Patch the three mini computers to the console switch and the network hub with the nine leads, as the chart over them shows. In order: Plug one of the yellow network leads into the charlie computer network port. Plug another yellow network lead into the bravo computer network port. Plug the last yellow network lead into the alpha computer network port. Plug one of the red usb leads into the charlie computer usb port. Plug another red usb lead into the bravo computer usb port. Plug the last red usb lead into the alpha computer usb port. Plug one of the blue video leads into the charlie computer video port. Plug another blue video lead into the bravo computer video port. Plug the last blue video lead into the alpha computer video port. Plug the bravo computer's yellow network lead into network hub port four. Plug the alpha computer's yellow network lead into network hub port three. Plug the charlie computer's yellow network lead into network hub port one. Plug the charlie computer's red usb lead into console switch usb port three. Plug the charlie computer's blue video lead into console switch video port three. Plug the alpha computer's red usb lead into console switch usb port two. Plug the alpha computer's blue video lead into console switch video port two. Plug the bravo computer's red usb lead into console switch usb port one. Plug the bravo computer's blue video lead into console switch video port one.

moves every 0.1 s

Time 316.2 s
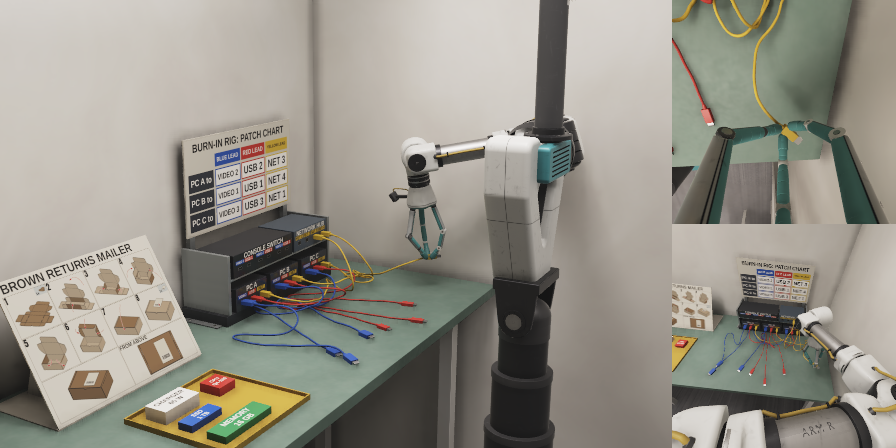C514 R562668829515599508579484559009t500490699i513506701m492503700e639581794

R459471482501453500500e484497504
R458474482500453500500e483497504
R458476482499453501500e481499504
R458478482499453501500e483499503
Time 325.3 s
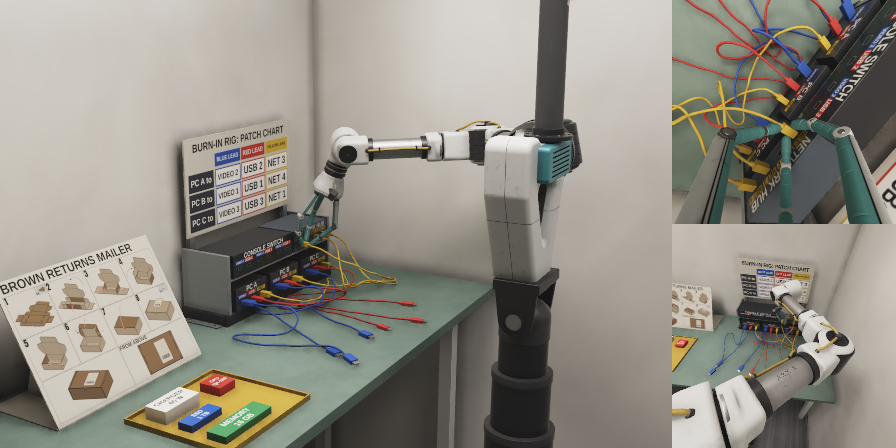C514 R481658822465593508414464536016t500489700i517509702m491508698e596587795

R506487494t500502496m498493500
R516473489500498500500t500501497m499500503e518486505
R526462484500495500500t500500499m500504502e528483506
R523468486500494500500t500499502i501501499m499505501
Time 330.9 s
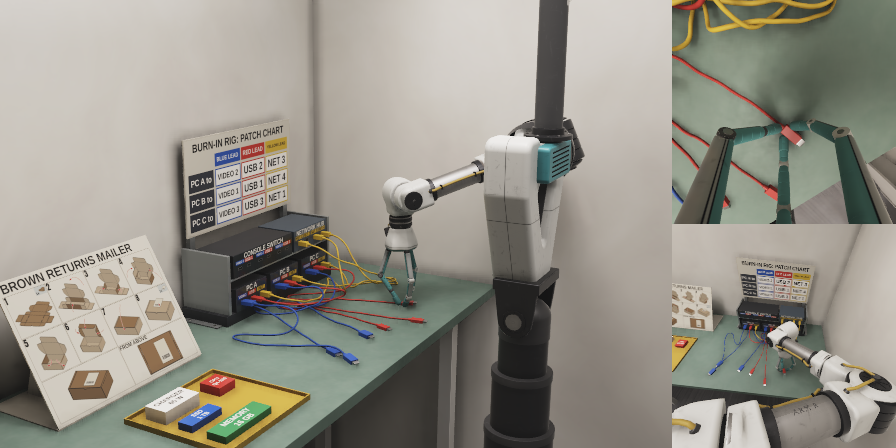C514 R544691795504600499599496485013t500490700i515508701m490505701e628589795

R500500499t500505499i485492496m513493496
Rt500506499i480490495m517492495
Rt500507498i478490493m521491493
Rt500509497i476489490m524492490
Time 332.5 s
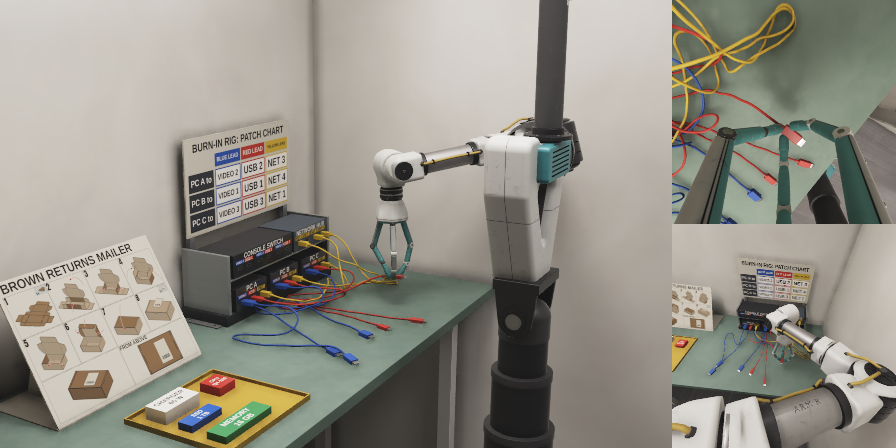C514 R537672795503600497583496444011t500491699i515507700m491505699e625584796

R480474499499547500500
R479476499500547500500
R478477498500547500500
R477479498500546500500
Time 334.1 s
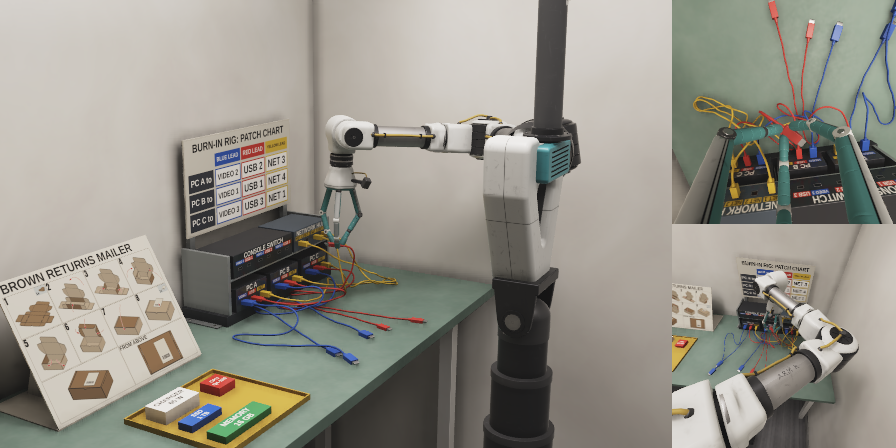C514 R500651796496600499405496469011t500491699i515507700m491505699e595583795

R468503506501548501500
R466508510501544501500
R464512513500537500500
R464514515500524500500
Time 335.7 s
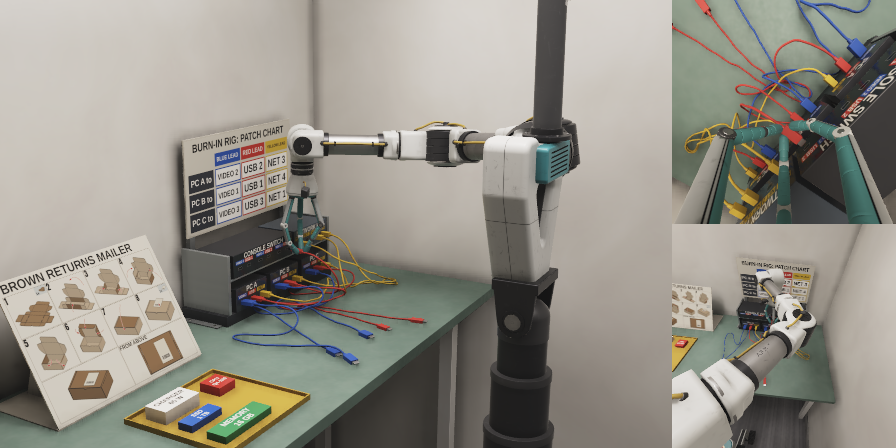C514 R477658806499600498408500538011t500491699i515507700m491505699e569586785

hold
hold
hold
R500499498500500500500
hold
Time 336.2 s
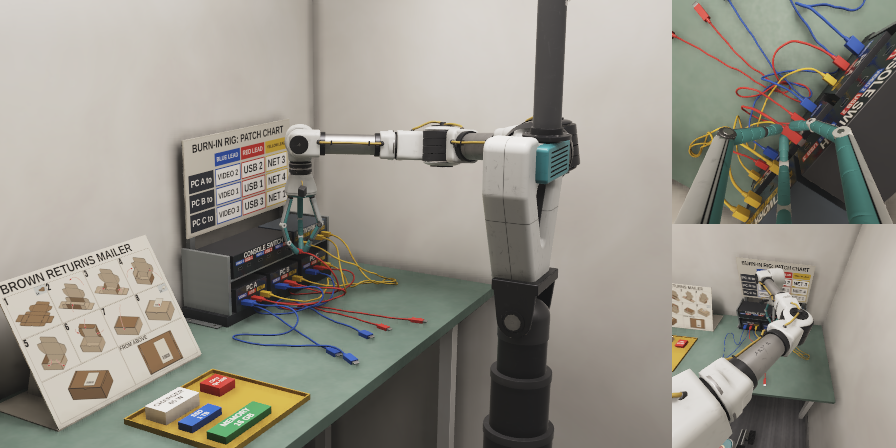C514 R477658806500600497409502541011t500491699i515507700m491505699e567586784

hold
R500499499500500501500
R500499500499499502500
R499499501
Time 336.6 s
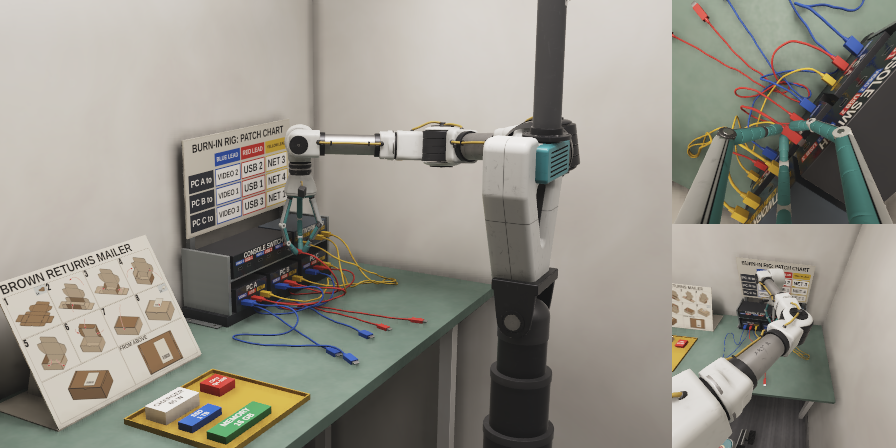C514 R477659806500600496409501541011t500491699i515507700m491505699e567586784

R497498502
R496498501500500501500
R496497501
R497496500
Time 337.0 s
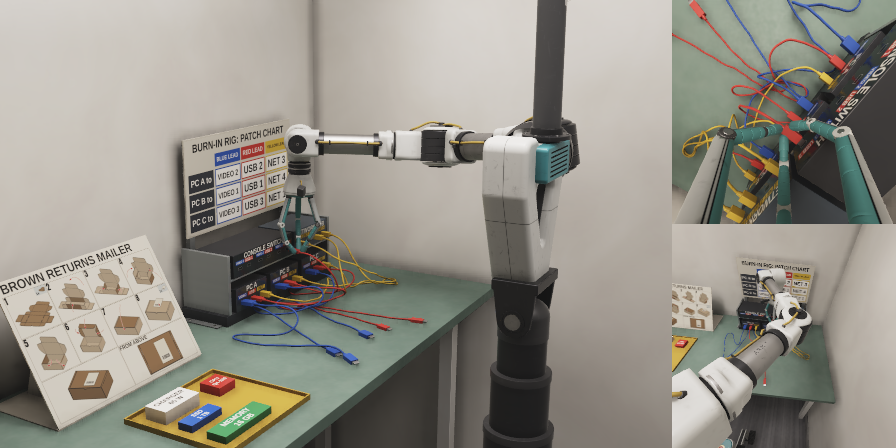C514 R475659807498600496408500540011t500491699i515507700m491505699e566586783

R498495501
hold
hold
hold
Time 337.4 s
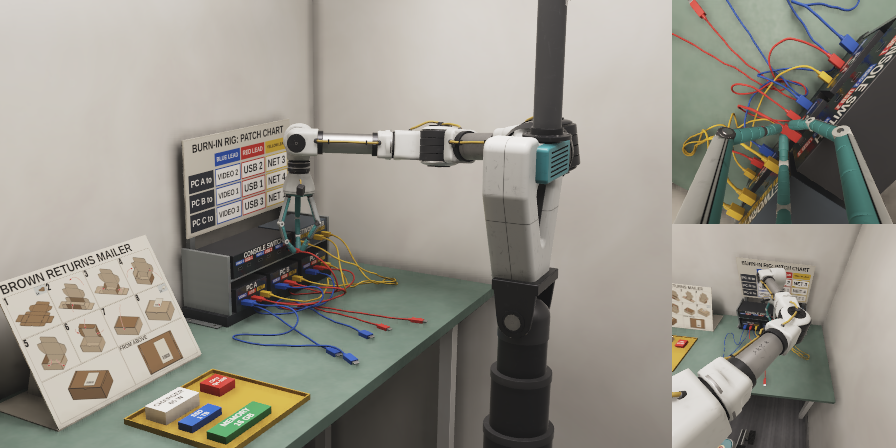C514 R475658808498600495409500540011t500490699i515506700m492504699e565586783

Rt500513496i492500499m504499500
Rt500520494i486500499m506498500
Ri481499498m509497500
Ri478498496m512495498
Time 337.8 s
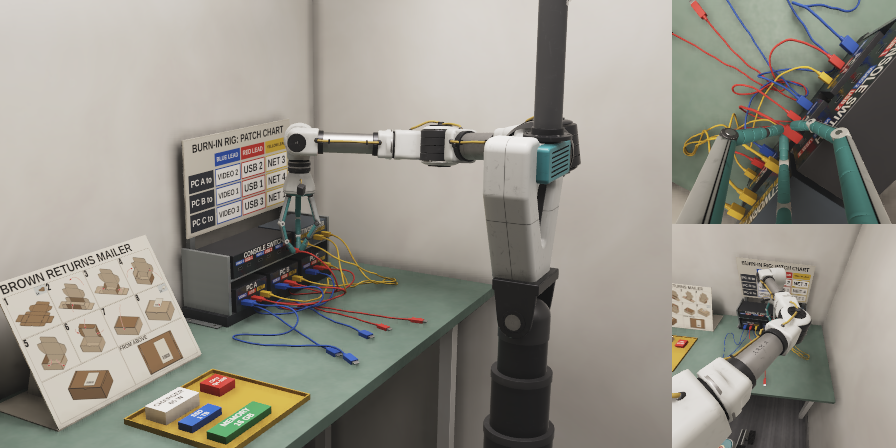C514 R475658807498600495408500540010t500493699i515509702m491505702e565585783

Ri475495493m516493495
Ri474493491m518492492
R498499500m517493492
hold
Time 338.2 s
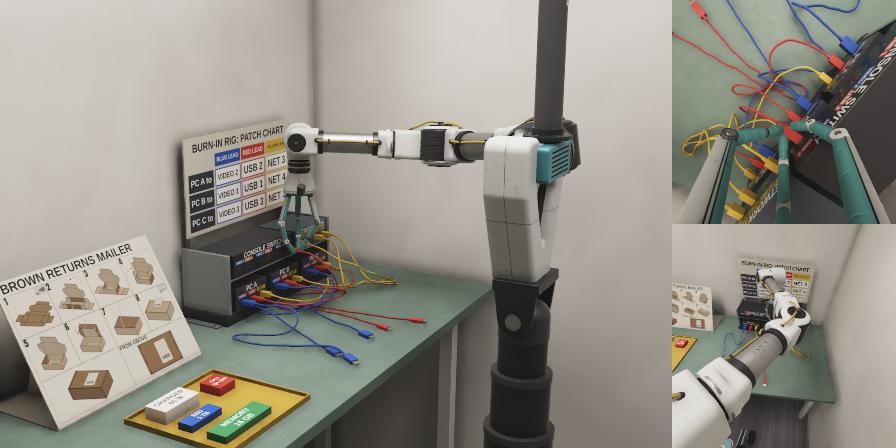C514 R475658807498600495408500540009t500493700i514509703m491504701e565585783

hold
R497499500503501504500
R496498501505501508500
R495498502507500512500
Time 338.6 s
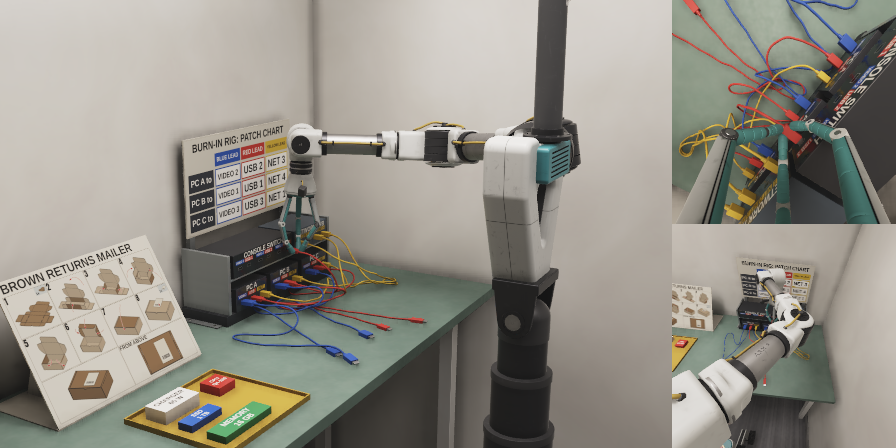C514 R475658807494600499409495540010t500492700i514508702m491503701e567586784

R494497504508500513500e528502514
R492497504506500510500e517502508
R490496505e505499502
R490496504i493500496m505502498
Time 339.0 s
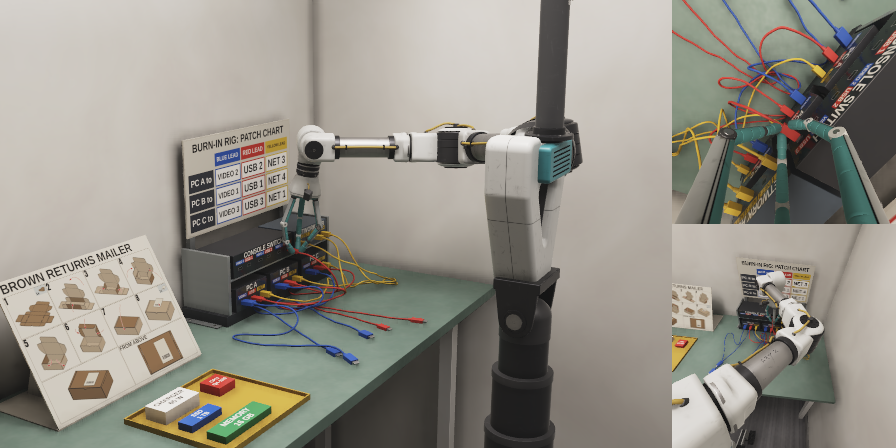C514 R474659808485599504409485539011t500489701i515504702m491501701e575587788

Ri491502495m507504497
R494496501i489505495m510507496
R497498500i484504494m514507495
R498498499i478503493m516507495
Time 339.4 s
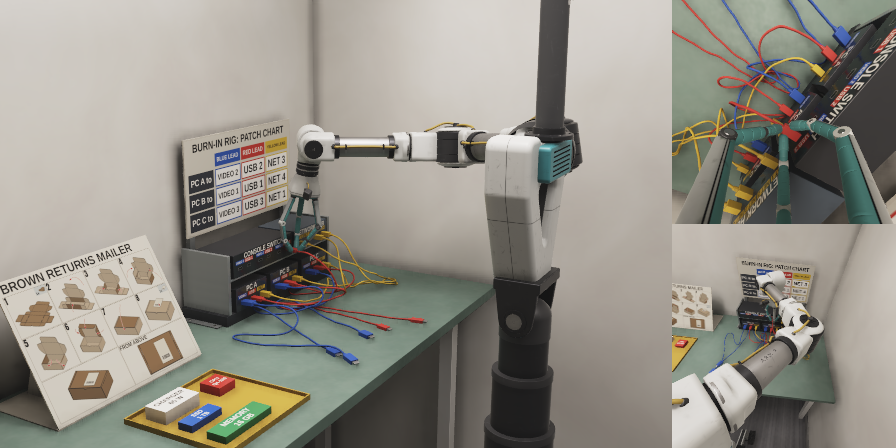C514 R474658808485599504409485540011t500492700i515508700m491505699e575587788

R499498498i474500491m519505494
hold
hold
Ri491490499m506492500
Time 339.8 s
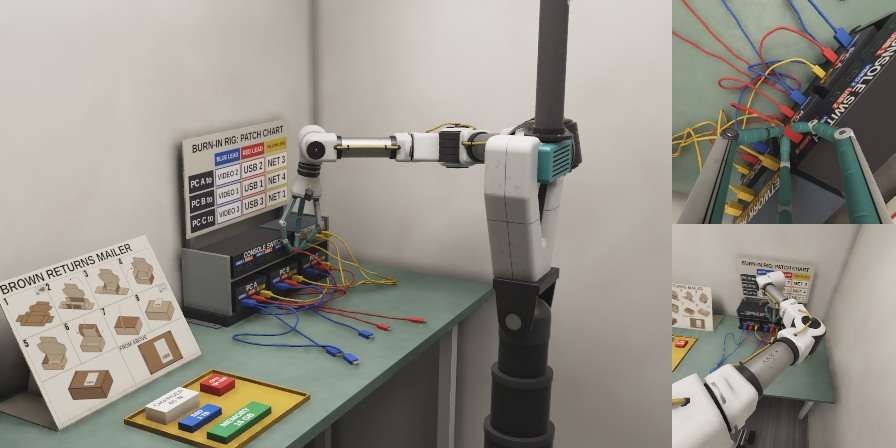C514 R474658808485599504410484540011t500494699i514511700m491507700e576587788

Ri488485498m509488499
Ri489483497m511486498
Rt500494500i496492499m507493499
Rt500491499i499500498m504500498
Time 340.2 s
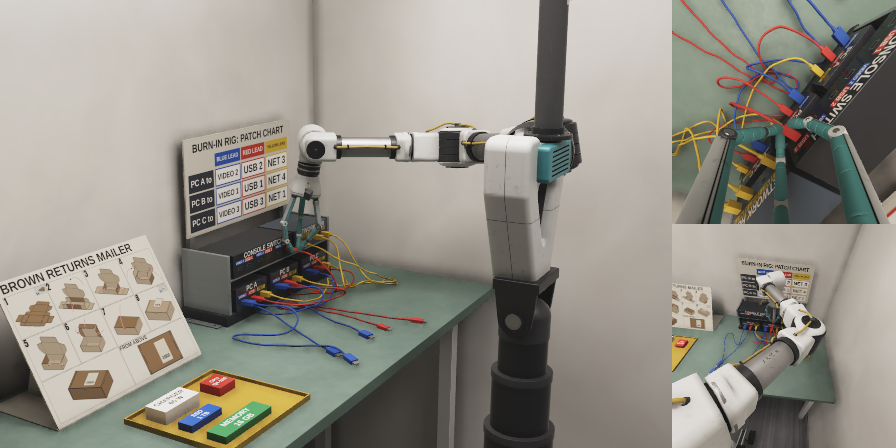C514 R473658808484599504410483540011t500489700i516502702m491498702e576587788

Rt500490499i501509497m501508497
Ri503517497m498518498
Rt500497501i503520497m500522497
Rt500502501i504511500m497521498
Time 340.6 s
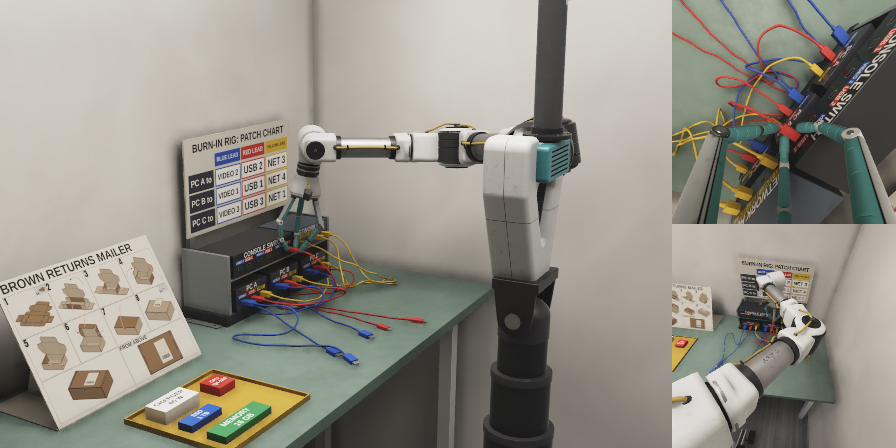C514 R474658808484599505410483540022t500486698i518519698m491508698e576587788

Rt500503501i503498503m495520501
Rt500502501i499486503m495515504
Ri499486504m500507504
Ri498495501m504500503
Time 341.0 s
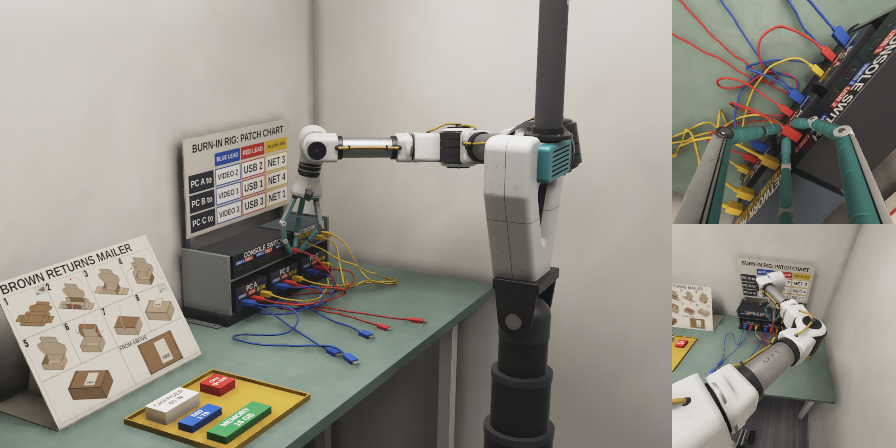C514 R474658808483599505410483540020t500488699i520508703m489511701e577587789

Ri499502500m505496503
Rm503493503
Ri500502499m501491501
Rt500504499m500491497
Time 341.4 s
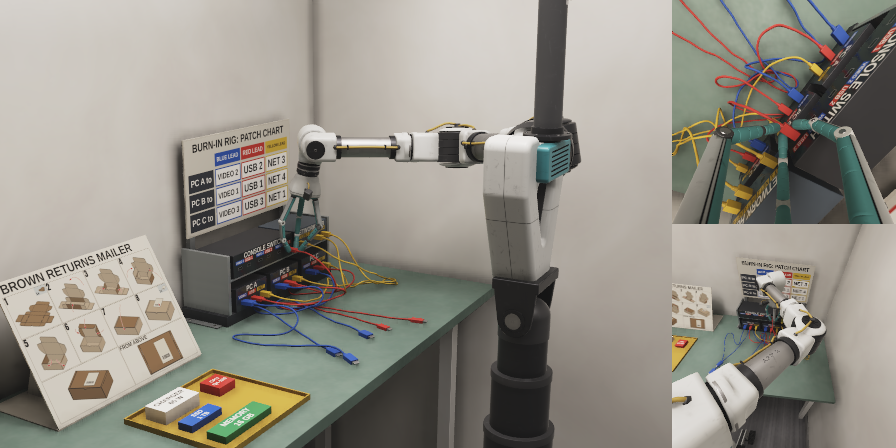C514 R473658809484599505410483540017t500487700i518511702m490502704e576587788

R500498497t500506500m494498497
R503493495t500508499m496504497
R507486493t500508499m499506499
R511480491t500508498m502504500
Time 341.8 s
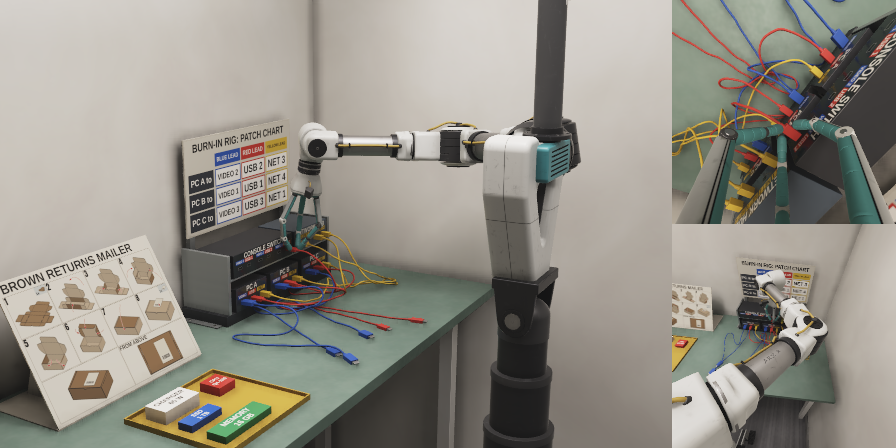C514 R475656807484599505410483540015t500494699i518511701m487504700e577587789

R510483493t500503498m502502501
Rt500496500i501500499m500502500
Rt500494501i502501499m499502499
Rt500495502i502501499
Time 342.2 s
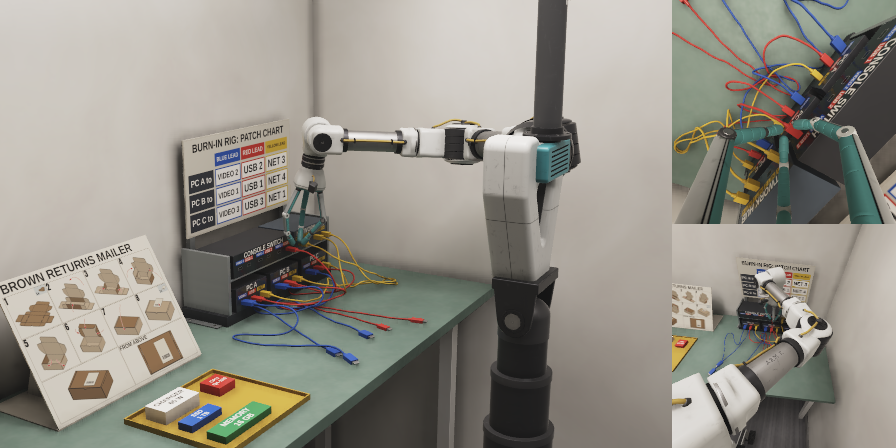C514 R476653806484599505410483540018t500491699i520512700m488507700e580585790

R499500499t500497501
R497504501i501500499
R498503500
R508488494500499500500
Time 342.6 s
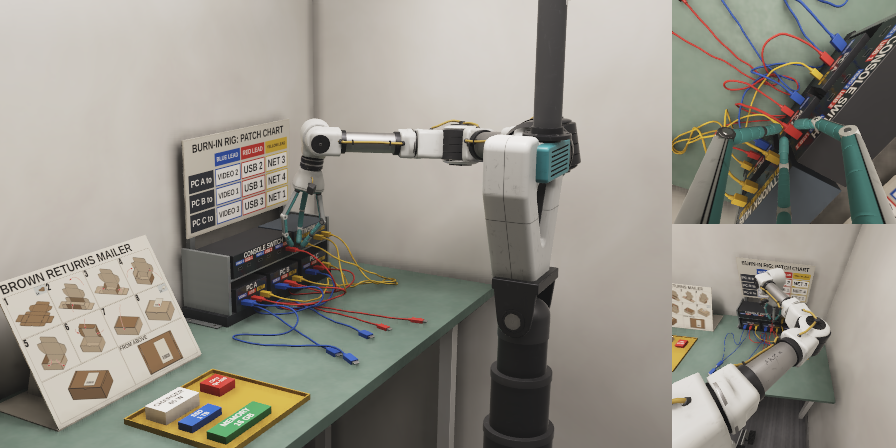C514 R476654807484599504410483540020t500489700i521512699m487507700e579586790

R521472484500494500500
R532465470500482500500
R535472458500468499500
R531484453501457498500
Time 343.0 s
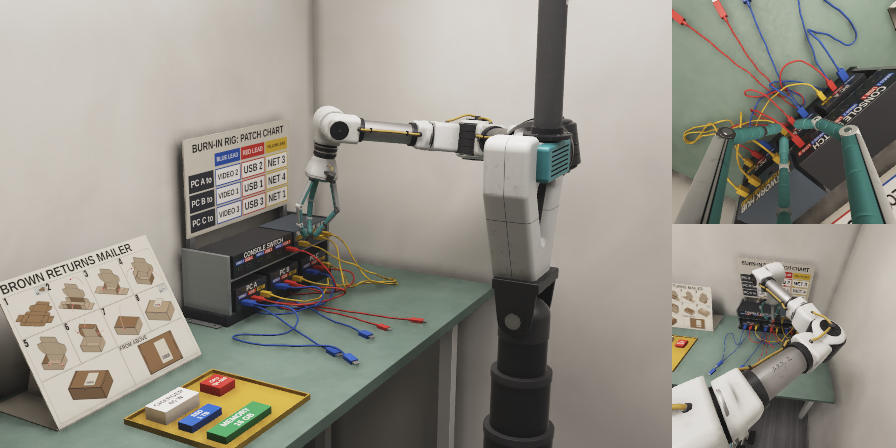C514 R486644797483599501403483517020t500489700i521512699m487507700e588583793

R526494453501451497500e518495505
R523502454501448497500
R521505454500448497500
R520508454501448498500
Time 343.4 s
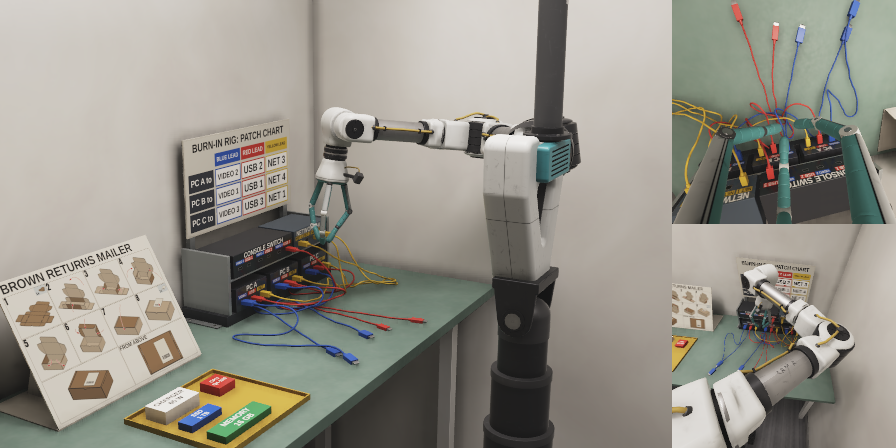C514 R494645780488599493410486458020t500489700i521512699m487507700e594582795

R519510454501448498500
R518511454502448498500
R518513454502448498500e497504499
R517515455502448499500e497504499
